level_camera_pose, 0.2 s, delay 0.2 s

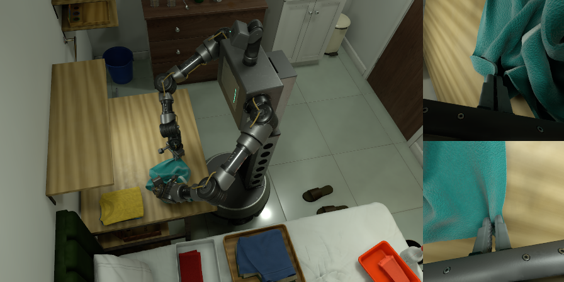R -123 1663 1015, 0 100 0, -67 0 74, 7. L -213 1631 836, -32 70 63, 43 70 -57, 3. Base. Camera 2429, 4 82 56, 100 -5 0
R469916504500600500433500574007 L447908459468570563543570443003 B500500500

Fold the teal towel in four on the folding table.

R469917504500600500433500574004 L447908459468571563543570443001
